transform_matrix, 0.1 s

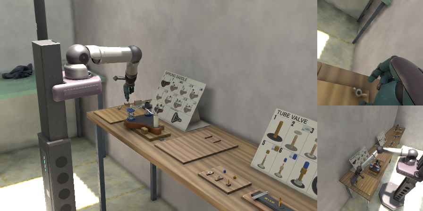R 565 433 50, 0 0 -100, 32 95 0, 25, tips 15 19 124, 15 74 125, 6 44 74, -10 40 66, -21 39 60. Base. Camera -670 -1841 867, 52 79 -32, 83 -55 -1
matrix: -0.948 0.319 -0.004 0.565 0.319 0.948 -0.004 0.433 0.003 -0.005 -1.000 0.050; gripper: 0.025; thumb: 0.015 0.019 0.124; index: 0.015 0.074 0.125; middle: 0.006 0.044 0.074; ring: -0.010 0.040 0.066; little: -0.021 0.039 0.060
base: 0.000 0.000 0.000

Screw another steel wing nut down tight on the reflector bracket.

matrix: -0.950 0.312 0.000 0.565 0.312 0.950 0.000 0.434 0.000 0.000 -1.000 0.045; gripper: 0.024; thumb: 0.015 0.020 0.124; ring: -0.010 0.040 0.065; little: -0.021 0.040 0.059
